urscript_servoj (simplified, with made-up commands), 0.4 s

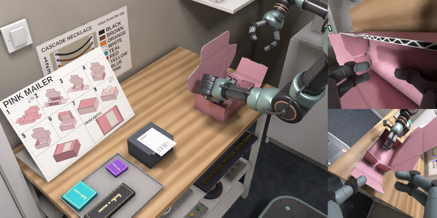R joints 13 23 84 71 -94 -37, 496 -218 182, 6 74 -67, 75 41 52, 51, tips 0 -39 138, 12 30 131, -12 30 130. L joints 14 -8 62 41 -71 -103, 498 -6 38, 11 -73 -68, 8 68 -72, 43, tips 0 30 129, 12 -30 130, -12 -30 131. Torso joints 854. Base. Camera -62 987 927, 51 -56 -65, -75 -66 -1
right: servoj([0.2351, 0.4065, 1.4634, 1.2320, -1.6374, -0.6518])
right: rq_move(151)
right: set_thumb([0.000, -0.039, 0.138])
right: set_index([0.012, 0.030, 0.131])
right: set_middle([-0.012, 0.030, 0.130])
left: servoj([0.2367, -0.1456, 1.0815, 0.7187, -1.2394, -1.7960])
left: rq_move(168)
left: set_thumb([0.000, 0.030, 0.129])
left: set_index([0.012, -0.030, 0.130])
left: set_middle([-0.012, -0.030, 0.131])
set_torso([0.854])
set_base([0.000, 0.000, 0.0000])

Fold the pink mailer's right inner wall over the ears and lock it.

right: servoj([0.2708, 0.4191, 1.4143, 1.2030, -1.6598, -0.9527])
right: rq_move(159)
right: set_thumb([0.000, -0.035, 0.134])
right: set_index([0.012, 0.029, 0.130])
right: set_middle([-0.012, 0.028, 0.131])
left: servoj([0.2527, -0.1353, 1.0311, 0.7576, -1.2258, -1.8314])
left: rq_move(152)
left: set_thumb([0.000, 0.037, 0.131])
left: set_middle([-0.012, -0.031, 0.130])
set_base([0.000, 0.000, -0.0001])
